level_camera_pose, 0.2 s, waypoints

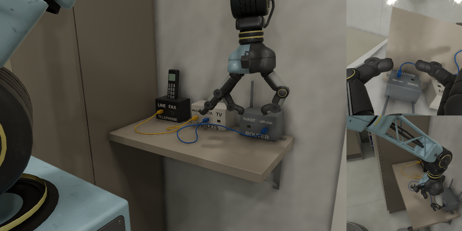R 199 218 720, 5 100 -8, -90 8 43, 41, tips 0 -33 157, 30 125 157, 0 32 160, -30 125 157. Camera 329, -1 29 96, 100 3 0
R550555430505600492410508543041t500500500i500500500m500500500r500500500

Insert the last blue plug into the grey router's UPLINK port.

R549553429504600492410507543045t500498500m500501500
